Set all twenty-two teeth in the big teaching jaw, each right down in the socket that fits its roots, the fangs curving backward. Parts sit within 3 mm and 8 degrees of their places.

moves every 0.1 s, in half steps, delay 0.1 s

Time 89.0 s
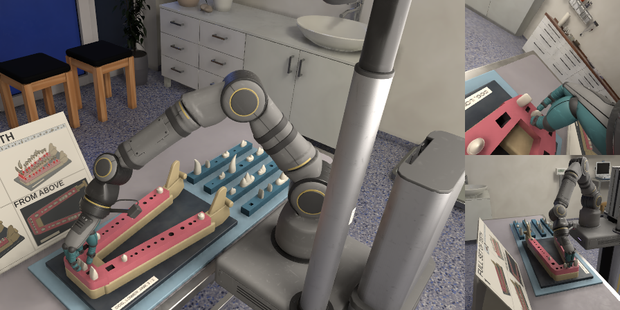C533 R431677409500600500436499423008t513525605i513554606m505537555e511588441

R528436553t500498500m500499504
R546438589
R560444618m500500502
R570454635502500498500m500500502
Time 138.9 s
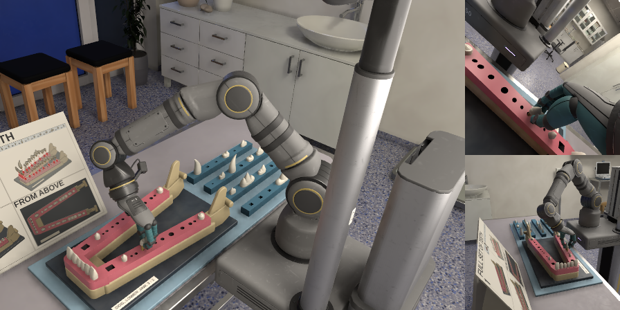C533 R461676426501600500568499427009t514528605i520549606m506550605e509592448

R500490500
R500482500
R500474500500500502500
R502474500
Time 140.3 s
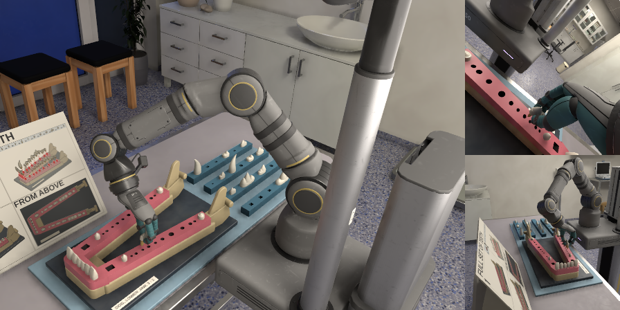C533 R461672427500600500568500427009t513528604i520549606m506551605e511590448

R500512504
R500514502
R500514500
R500514500
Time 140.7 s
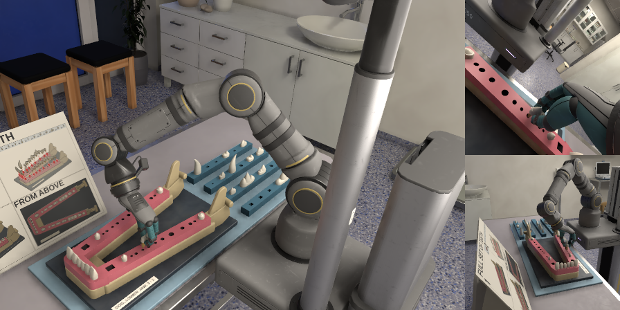C533 R462674427500600500569500427009t513528604i520549606m506551605e510591448

R502514502
R502514502
R500514502
R500514502
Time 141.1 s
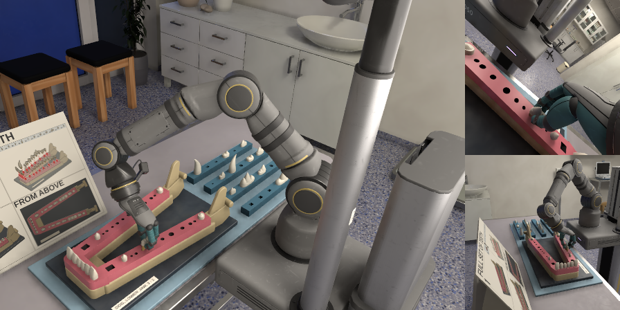C533 R462677427500600500569500427009t513528604i520549606m506550605e509592449

hold
R500496502
hold
hold
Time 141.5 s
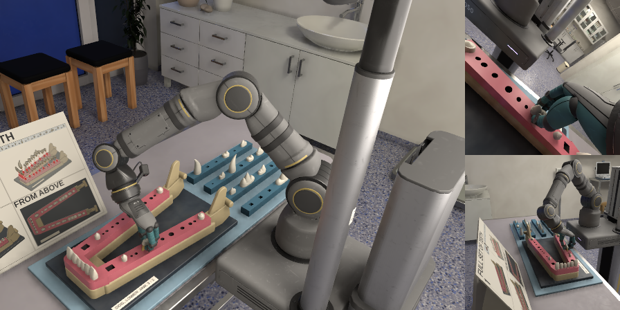C533 R462678427500600500568500427008t513529604i520549606m506550605e509592449

hold
Rt502507498
hold
R500500500
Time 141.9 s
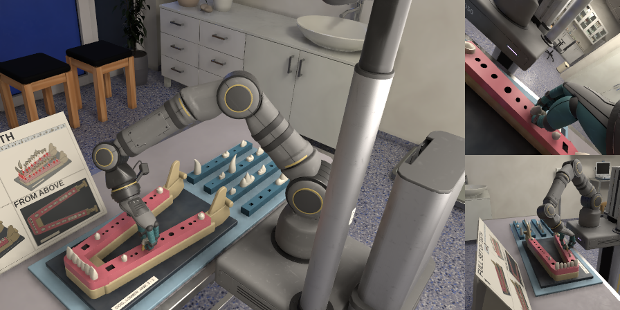C533 R462677427500600500568500427008t513529604i520549606m506550605e509592449

R500502500
R500506500
R500508500
hold
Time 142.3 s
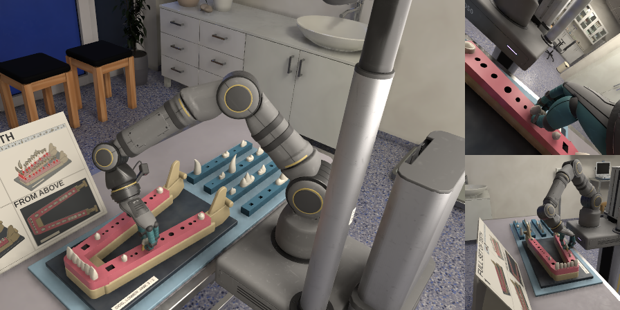C533 R462678427500600500568500427008t513529604i520549606m506550605e509592449

R500504500
hold
hold
Rt500503499i500498499m500499500
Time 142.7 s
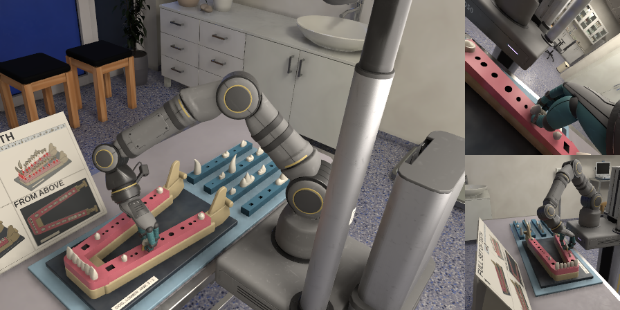C533 R462678427500600500568500427008t514529604i520549606m506549605e509592449

R500500502t500499500i500499500m500501500
Ri500501500
R500498502t500499500i500502500m500502500
R500496502t500498500i500503500m500503500
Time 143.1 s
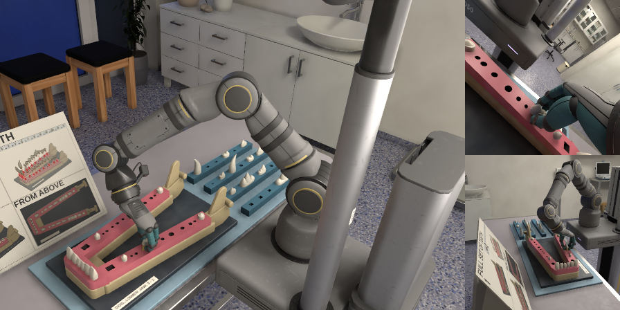C533 R462679427500600500569500427010t514527604i521550606m506550605e509592449

R500492502t500497500i500503500m500503500
R500478502t500494500i500507500m500506500
R503462506502502498500
R517454528502518498500t499497500
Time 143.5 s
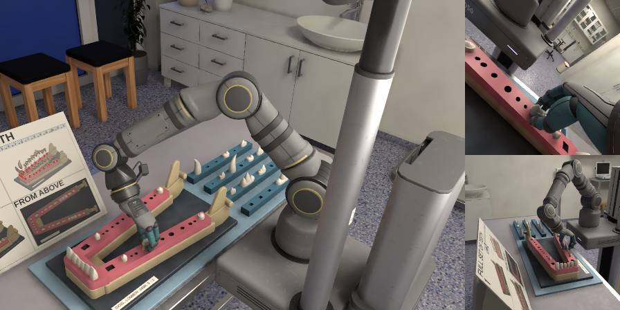C533 R461677427500600500569500427017t513524604i520554606m506554605e509592449

R535454556500538498500
R553464591500560500500t499498500m500502501
R565476613500576500500
R572484625500584500500t500499500
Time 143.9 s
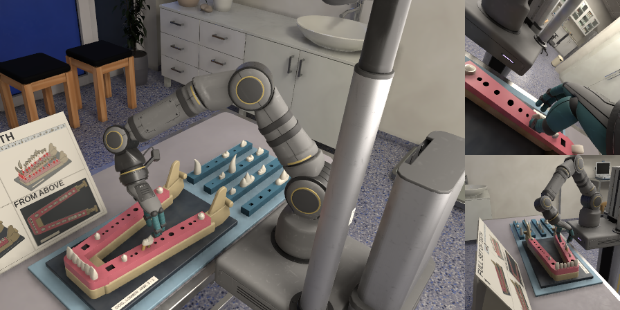C533 R466670434500600501555500417024t513521604i521558606m506557605e517586450

R577490630500588500500
R577494630500588500500
R577496630500588500500
R575498630500588500500
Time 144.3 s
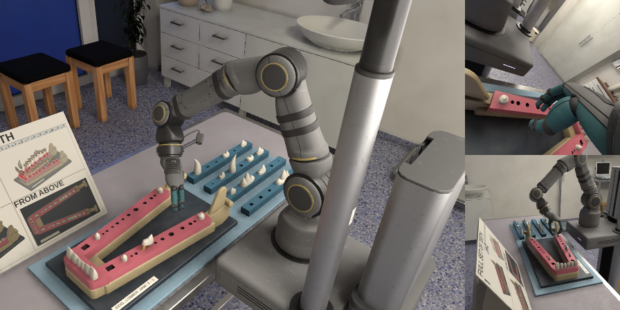C533 R478668455500600500509500400026t513520604i521558606m506559606e531579452

R575498630500588500500
R575500630500588498500
R577502628500588498500
R577504630502588498500
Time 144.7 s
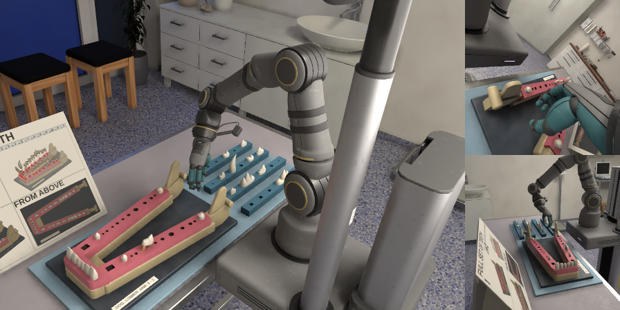C533 R490668476500600500459500409026t513520604i521558606m506559606e540577453

R577504630502588500500
R575506630502588500500
R575506630502588500500
R575508630502588500500
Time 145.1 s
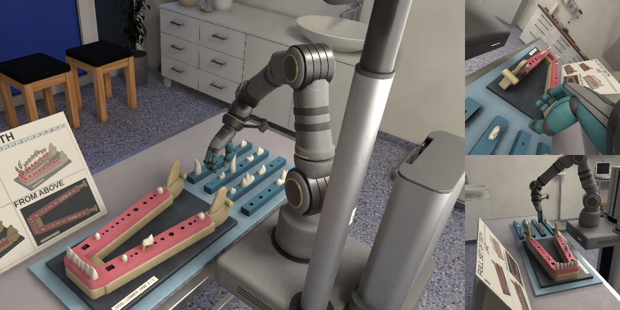C533 R503669497500600500420500440026t513520604i521558606m506559606e544577456

R575510628502588500500
R575514628502588500500
R575516630502590500500
R575520630502590500500
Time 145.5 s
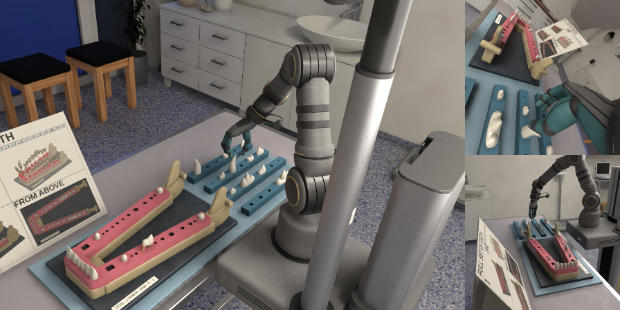C533 R516670519500600500401500487026t513520604i521558606m506559606e546579461

R575522628502588500500
R572528625502586500500e495530549
R565534615502580500500
R551542593502562500500
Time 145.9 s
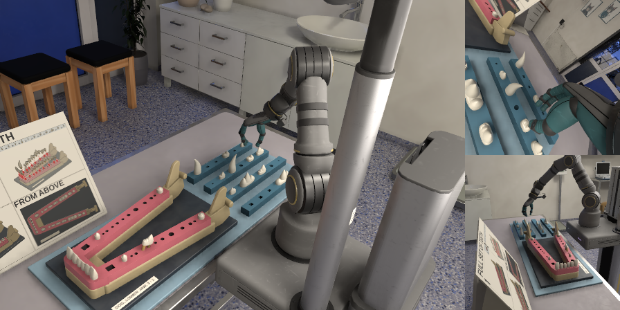C533 R528674540500600500407501536026t513520604i521558606m506559606e547583469

R533542565502544500500
R518532536502524500500
hold
hold
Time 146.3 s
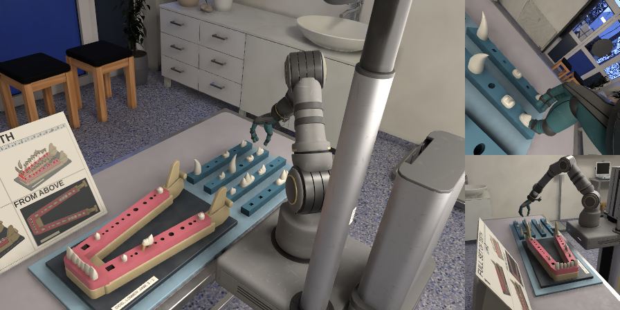C533 R536680553500600500422501562026t513520604i521558606m506559606e547588476

hold
hold
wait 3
R498500498
hold
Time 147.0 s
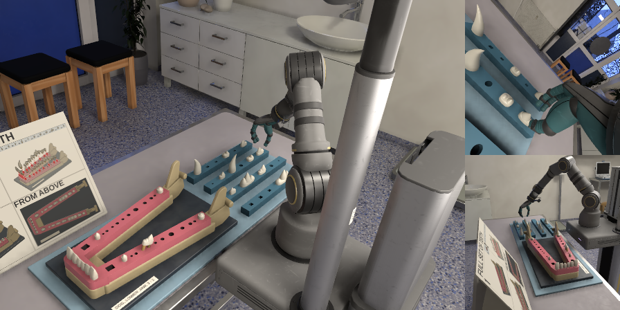C533 R536681553500600500423500564026t513520604i521558606m506559606e547588476

hold
hold
R498500500
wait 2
R500518500
R502536500500502500500
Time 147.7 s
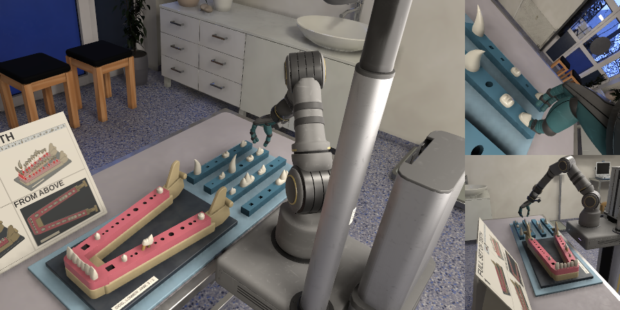C533 R536681553501600500423500563026t513520604i521558606m506559606e546588476

R502546500
R502544500t500503500i499495500m500496500
R502532500t500505500i499493500m500494500
R502520500t500505500i500493499
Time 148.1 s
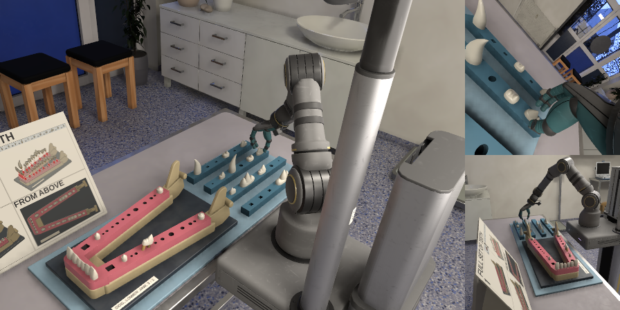C533 R536687553500600500423500564025t513521604i520557606m506558606e547591479

Rt500504500i500493499m500494499
Rt500504500i500494500m500494500
Rt500504500i500499500m500494500
R500500500t500501500i500499500m500499500
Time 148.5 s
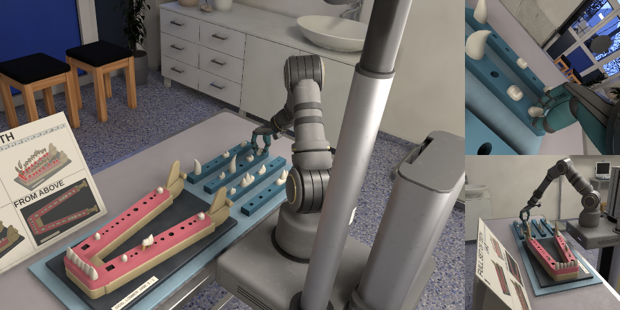C533 R536690553500600500423500564013t513526605i520550606m506551606e547592480

Rt500505498i499497498m499498498
Rt501507498i499495499m499497498
Ri499495498
Ri499494498m500496498
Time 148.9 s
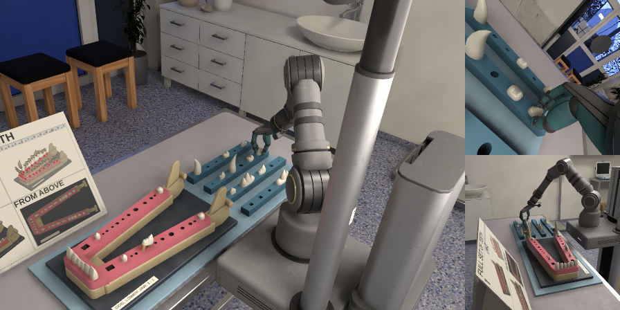C533 R536690553500600500423500564011t513527604i520550606m505551605e547592480

Rt500507498
hold
R500490500
R500470500
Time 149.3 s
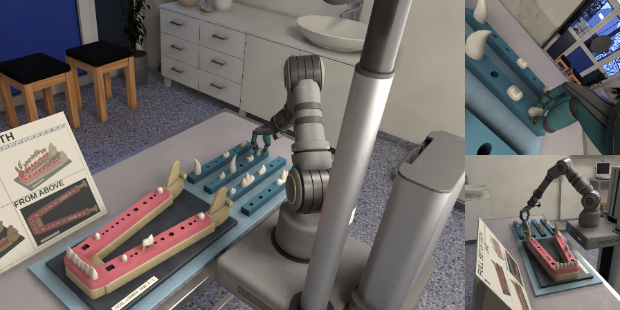C533 R536690553500600500423500564011t513527604i520550605m505550605e547592480

R494440501
R486410502
R460392501
R421388497498498500500
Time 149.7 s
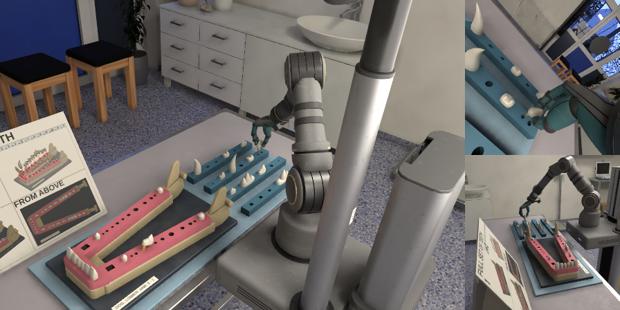C533 R535680553500600501423500564011t512526604i520549605m505550605e547588477

R384396491498496500500i499496499
R358412486
R346426475500496502500
R341440464500496502500
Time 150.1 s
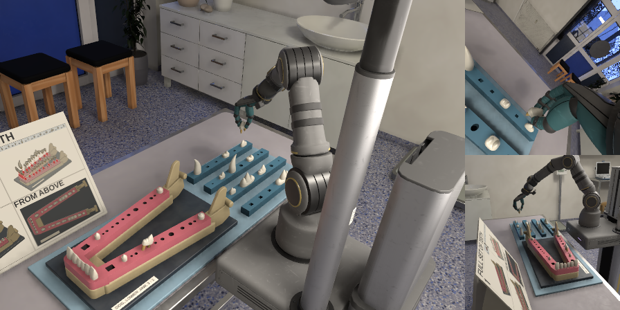C533 R516663552501600500422501563011t512526604i520549605m505550605e542583468

R341450449500496502500
R344458435500496500500
R350468420500496500500
R358474405500494502500
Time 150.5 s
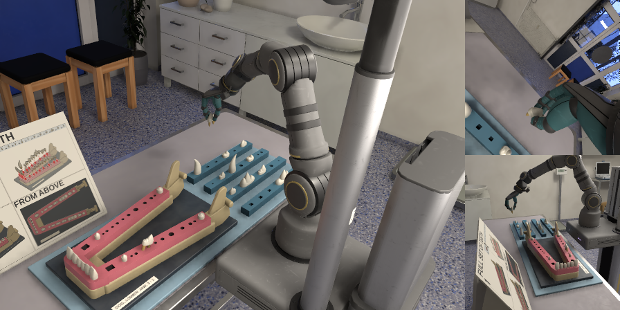C533 R490655543500600500421500561011t512526604i520549605m505550605e536581461

R369480390
R379484377500494502500
R392492365
R403498358500496500500
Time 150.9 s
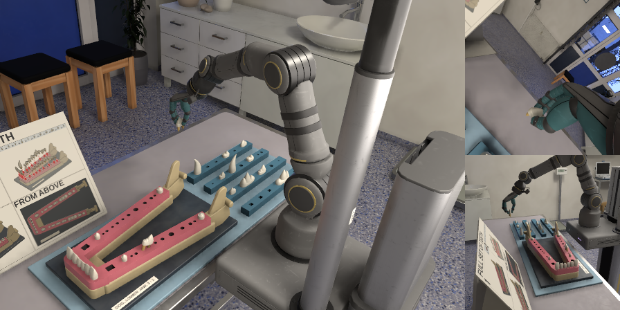C533 R468652525500600500419499559011t512526604i520549605m505550605e533578453

R417502350498496500500
R426506345498496500500
R438512340498496500500
R447520337498496500500
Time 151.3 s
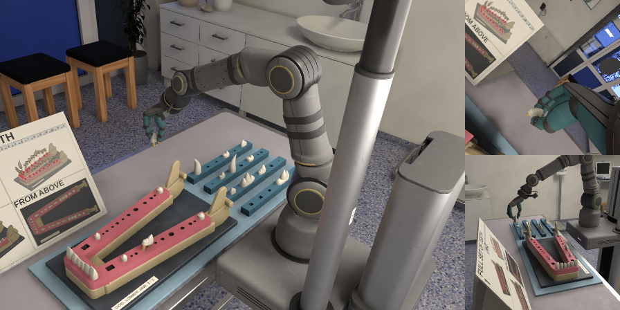C533 R454653500500600500418500557011t512526604i520549605m505550605e534576444

R455526336500496500500
R465534335500496500500
R472544340e493500457
R479558349498498500500
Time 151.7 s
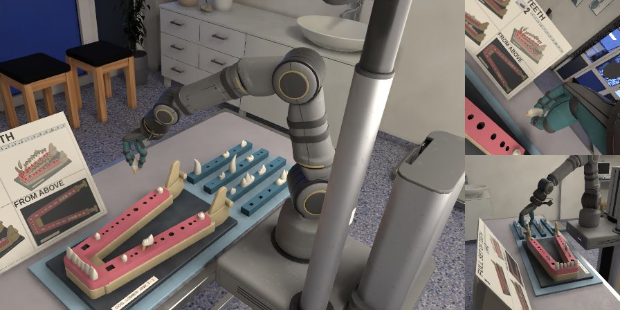C533 R447657473500600500416500555011t512526604i520549605m505550605e536575437

R486566375498498500500
R490568413
R497554452
R500534480
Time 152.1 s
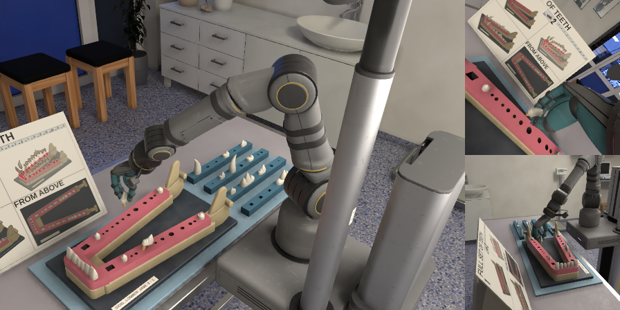C533 R444668453500600500416500554011t512526604i520549605m505550605e532576430

hold
hold
R500500502
hold
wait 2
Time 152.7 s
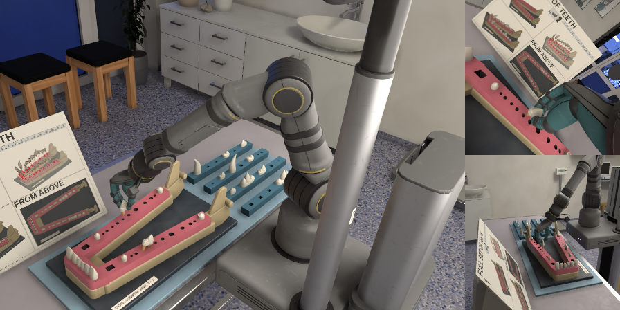C533 R444671452500600500416500554011t512526604i520549605m505550605e530577427

hold
R502498504
hold
hold
R500500502
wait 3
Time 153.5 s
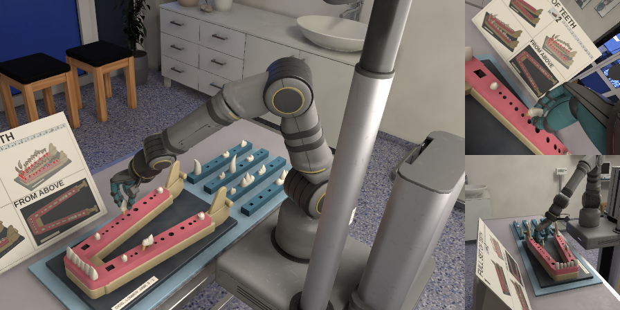C533 R444671452500600500416500554011t512526604i520549605m505550605e530577428

R498504502
R496508502
R494512501502500500500t502508498m500497500
R496512500
R498512500
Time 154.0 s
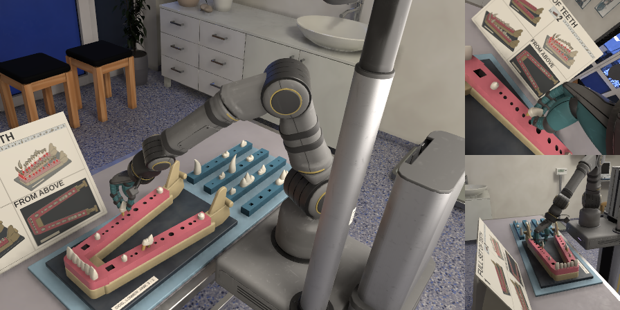C533 R444672452500600500416500554011t512526604i520549605m505550605e529578427

R500512502
R500514502
R500514502
R500514502
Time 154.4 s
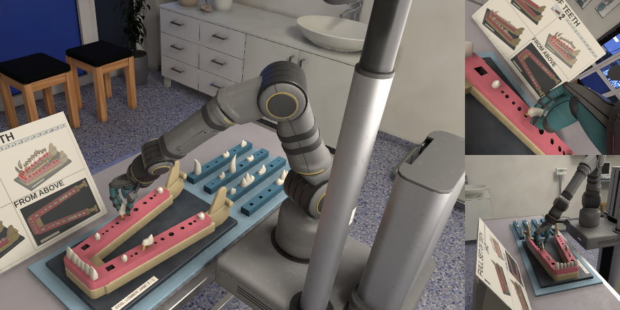C533 R444674452500600501416500554011t513526604i520549606m506550606e527579426

R500514502
R500514502
R500516502
R500516502
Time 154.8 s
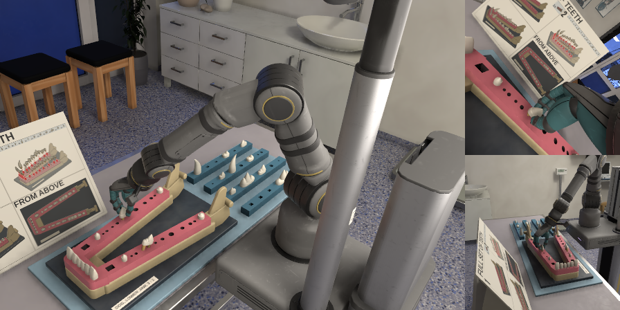C533 R444677452500600501416500554011t513526604i520549606m506550606e525580425

R500512502
hold
hold
hold
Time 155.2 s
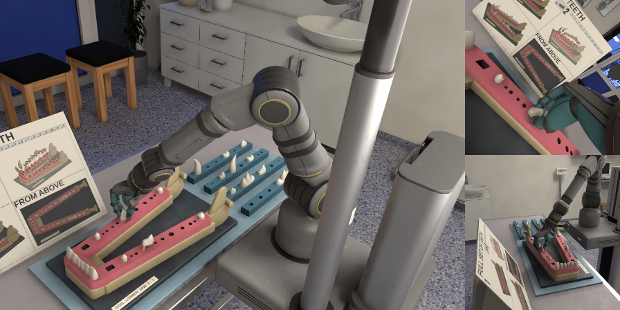C533 R444679452500600501416500554011t513526604i520549606m506550606e524580424

Rt501505499i500497499m500498499
R500498500t500502500i500499500m500499500
Rt500499500i500501500m500501500
R500496500t500499500i500502500m500502500
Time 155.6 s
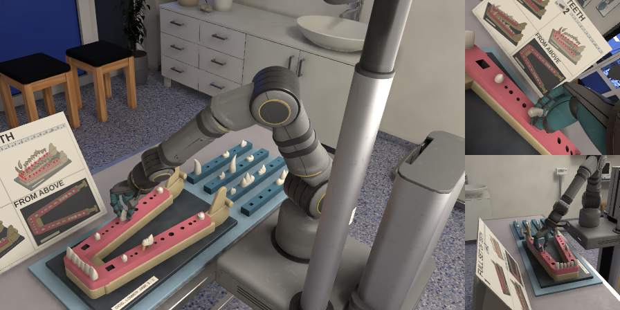C533 R444679452500600501416500554012t512526605i520550606m506550606e524580424

R500496502t500498500i500502500m500502500
R500492502t500498500i500503500m500503500
R500476504t500494500i500507500m500508500
R501458508t500496500i500507500
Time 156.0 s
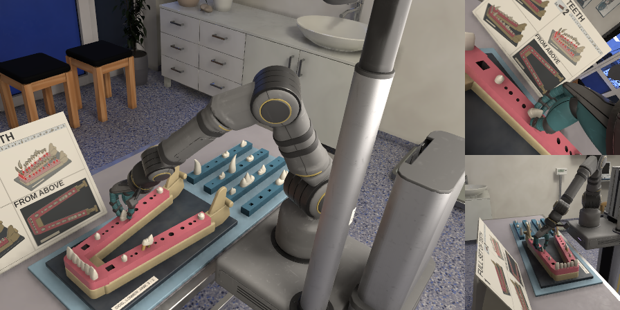C533 R443678452500600501416500554017t512523605i520553606m506553606e524580424

R504438534
R510430569498502500500t501500500i500501500m500500499
R517436611498504500500t501498500i500503500m500502499
R524446642
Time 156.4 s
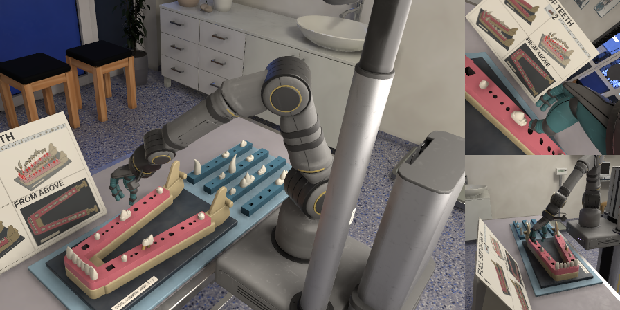C533 R444669458500600500416500554026t513520605i520558606m506559606e529577429

R534460661500504500500t500498500
R543470668500504500500
R553478667500504500500
R563484666500506500500
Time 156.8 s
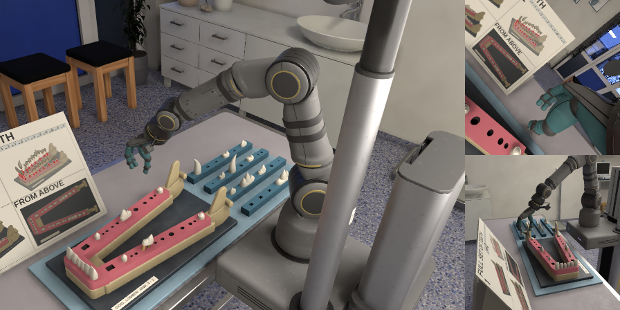C533 R450662483500600499417500557030t513518605i520561606m506561605e533576439

R575492661
R584496658502506500500
R597504648
R606508641502506500500
